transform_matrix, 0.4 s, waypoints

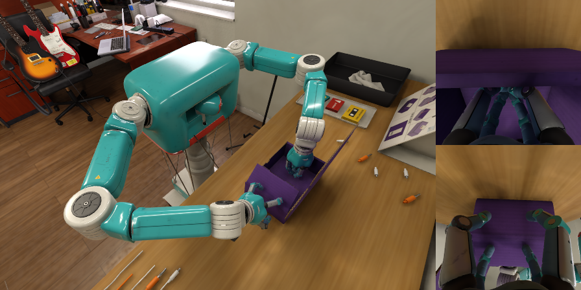R 511 -152 78, 4 74 -67, -72 49 49, 74, tips 0 -44 123, 45 0 123, 0 44 123, -45 0 123. L 512 53 15, 2 -3 -100, 74 68 -1, 0, tips 0 4 122, 6 0 122, 0 -4 123, -6 0 123. Base. Camera 642 -446 672, -50 47 -73, 73 68 -6
right matrix: -0.697 -0.715 0.045 0.511 -0.459 0.494 0.738 -0.152 -0.550 0.494 -0.673 0.078; gripper: 0.074; thumb: 0.000 -0.044 0.123; index: 0.045 0.000 0.123; middle: 0.000 0.044 0.123; ring: -0.045 0.000 0.123
left matrix: -0.676 0.736 0.017 0.512 0.736 0.677 -0.030 0.053 -0.033 -0.007 -0.999 0.015; gripper: 0.000; thumb: 0.000 0.004 0.122; index: 0.006 0.000 0.122; middle: 0.000 -0.004 0.123; ring: -0.006 0.000 0.123
base: 0.000 0.000 0.000

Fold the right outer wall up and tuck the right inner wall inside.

right matrix: -0.698 -0.714 0.046 0.513 -0.458 0.495 0.738 -0.146 -0.550 0.495 -0.673 0.079; gripper: 0.069; thumb: 0.000 -0.039 0.123; index: 0.040 0.000 0.123; middle: 0.000 0.038 0.123; ring: -0.040 0.000 0.123
left matrix: -0.676 0.737 -0.006 0.507 0.737 0.676 -0.018 0.056 -0.010 -0.016 -1.000 -0.005; thumb: 0.000 -0.028 0.091; index: -0.033 0.000 0.076; middle: 0.000 0.038 0.072; ring: 0.037 0.000 0.073
base: -0.001 0.000 0.000
